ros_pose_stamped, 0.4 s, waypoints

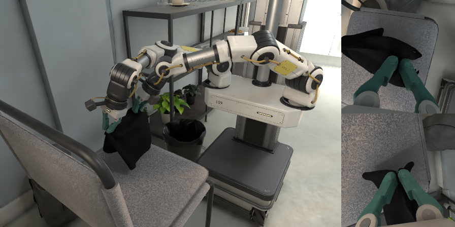R 632 -296 649, 22 -30 -93, 1 -95 31, 2. L 494 -290 661, 28 -48 -83, -95 0 -32, 2. Camera 1052 268 1075, -71 -51 -49, -58 81 -2
right_pose: {position: {x: 0.6317, y: -0.2956, z: 0.6495}, orientation: {x: 0.982, y: 0.020, z: 0.108, w: 0.154}}
right_gripper: {position: 0.0022}
left_pose: {position: {x: 0.4939, y: -0.2897, z: 0.6610}, orientation: {x: 0.649, y: -0.703, z: 0.285, w: 0.060}}
left_gripper: {position: 0.0022}

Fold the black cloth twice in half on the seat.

right_pose: {position: {x: 0.6319, y: -0.2965, z: 0.6493}, orientation: {x: 0.974, y: 0.022, z: 0.122, w: 0.190}}
right_gripper: {position: 0.0000}
left_pose: {position: {x: 0.4937, y: -0.2902, z: 0.6601}, orientation: {x: 0.647, y: -0.703, z: 0.287, w: 0.071}}
left_gripper: {position: 0.0000}
